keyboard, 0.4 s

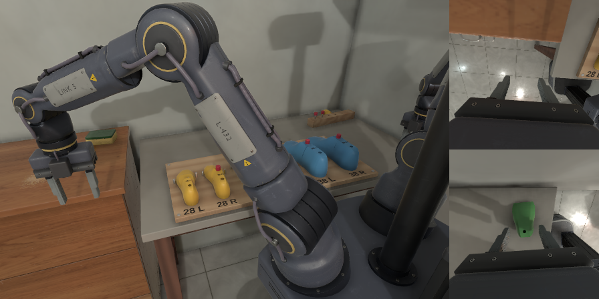R 647 461 792, 0 100 1, 36 0 -93, 62. L -346 369 465, 0 100 0, 96 0 28, 60. Base. Camera 499, -2 49 87, 100 3 0

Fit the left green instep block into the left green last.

R> d1 f18 s1
